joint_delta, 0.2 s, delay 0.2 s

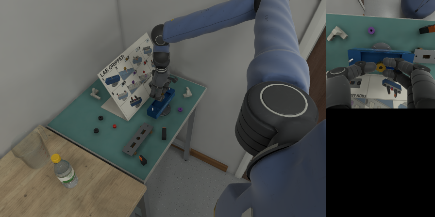R joints 88 112 -113 105 -65 -6 25, 272 -844 112, 0 -1 -100, 55 84 -1, 14, tips 0 -21 158, 15 14 159, -15 15 160. Torso joints 920. Base. Camera 313 60 1071, -4 -65 -76, -100 5 0

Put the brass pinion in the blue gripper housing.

R514498480495506496496486t500501499i500499500m500497499 T503 B500500500
